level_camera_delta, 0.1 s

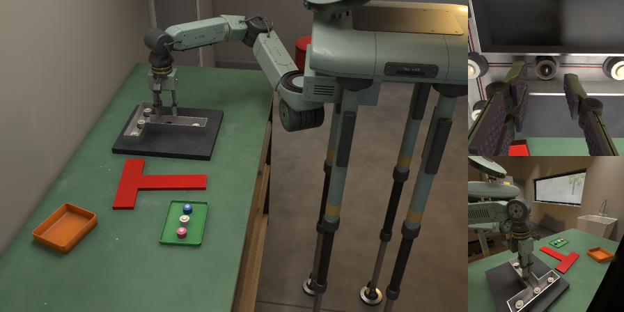R -233 854 1364, 0 100 0, 99 0 -14, 36. Base. Camera 943, -1 61 79, 100 1 0

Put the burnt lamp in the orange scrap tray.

R500505500 B500500500
